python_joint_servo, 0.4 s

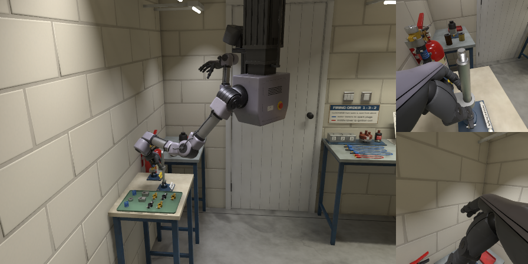R joints 61 -20 117 -5 -110 26, 579 -122 691, 45 50 -74, 89 -24 38, 96, tips 15 -12 123, 26 105 124, 5 106 125, -16 106 122, -40 102 103. L joints 23 26 72 65 -90 -35, 497 342 147, -35 -30 -89, -76 64 8, 14, tips 15 -26 124, 22 -66 125, 5 -45 63, -12 -43 56, -28 -40 51. Torso joints 681. Base. Camera -1016 1383 912, 71 -64 -28, -67 -74 -2
right.servo_j([1.063, -0.345, 2.043, -0.095, -1.919, 0.461])
right.gripper.move(0.096)
right.move_thumb(0.015, -0.012, 0.123)
right.move_index(0.026, 0.105, 0.124)
right.move_middle(0.005, 0.106, 0.125)
right.move_ring(-0.016, 0.106, 0.122)
right.move_little(-0.040, 0.102, 0.103)
left.servo_j([0.404, 0.460, 1.259, 1.127, -1.568, -0.618])
left.gripper.move(0.014)
left.move_thumb(0.015, -0.026, 0.124)
left.move_index(0.022, -0.066, 0.125)
left.move_middle(0.005, -0.045, 0.063)
left.move_ring(-0.012, -0.043, 0.056)
left.move_little(-0.028, -0.040, 0.051)
torso.move(0.681)
base.move(0.000, 0.000, 0.000)

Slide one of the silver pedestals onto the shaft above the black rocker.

left.servo_j([0.482, 0.389, 0.921, 1.065, -1.430, -0.858])
left.gripper.move(0.000)
left.move_thumb(0.018, -0.042, 0.120)
left.move_index(0.021, -0.050, 0.120)
left.move_middle(0.005, -0.044, 0.063)
left.move_little(-0.027, -0.039, 0.051)
